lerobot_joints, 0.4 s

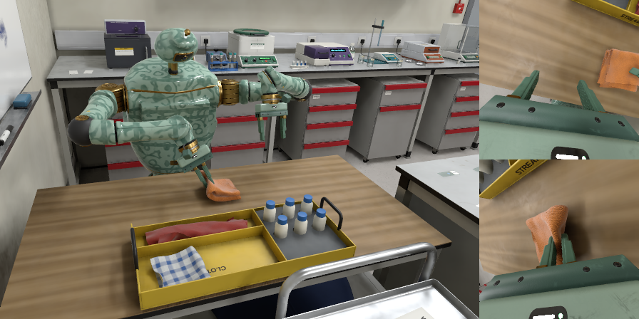R joints 106 23 -91 111 -135 77 74, 537 34 851, 35 39 -85, 3 -91 -41, 11. L joints 115 73 -72 132 -129 120 19, 463 301 966, 34 0 -94, 2 -100 1, 75. Torso joints 166. Base. Camera 1543 -263 1462, -83 34 -44, 35 93 5
{"right_j1.pos": 105.8, "right_j2.pos": 22.7, "right_j3.pos": -90.9, "right_j4.pos": 110.9, "right_j5.pos": -135.4, "right_j6.pos": 77.1, "right_j7.pos": 74.0, "right_grip.pos": 10, "left_j1.pos": 115.0, "left_j2.pos": 72.6, "left_j3.pos": -71.5, "left_j4.pos": 132.1, "left_j5.pos": -129.1, "left_j6.pos": 120.4, "left_j7.pos": 19.3, "left_grip.pos": 68, "t1.pos": 166.2, "forward.pos": 0.0, "left.pos": 0.0, "turn_left.pos": 0.0}

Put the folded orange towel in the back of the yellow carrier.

{"right_j1.pos": 110.4, "right_j2.pos": 23.1, "right_j3.pos": -87.8, "right_j4.pos": 110.1, "right_j5.pos": -130.3, "right_j6.pos": 80.5, "right_j7.pos": 70.6, "right_grip.pos": 8, "left_j1.pos": 115.0, "left_j2.pos": 72.7, "left_j3.pos": -71.5, "left_j4.pos": 132.1, "left_j5.pos": -129.1, "left_j6.pos": 120.3, "left_j7.pos": 19.3, "left_grip.pos": 68, "t1.pos": 166.3, "forward.pos": 0.0, "left.pos": 0.0, "turn_left.pos": 0.0}
